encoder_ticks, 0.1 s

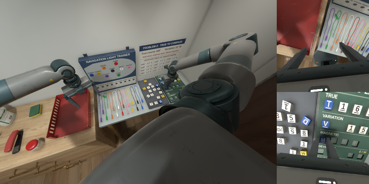R joints 52 90 -96 100 80 -47 39, 344 -639 33, 0 0 -100, -41 -91 0, 25. L joints 86 14 -95 98 -95 84 -95, 559 -21 222, 0 0 -100, 0 -100 0, 128. Torso joints 855. Base. Camera 109 -52 750, 43 -39 -81, -67 -74 0
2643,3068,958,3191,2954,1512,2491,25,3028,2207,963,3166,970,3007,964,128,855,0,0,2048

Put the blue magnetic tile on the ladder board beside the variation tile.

2640,3065,956,3187,2954,1516,2492,0,3028,2207,963,3165,971,3008,963,128,855,0,0,2048
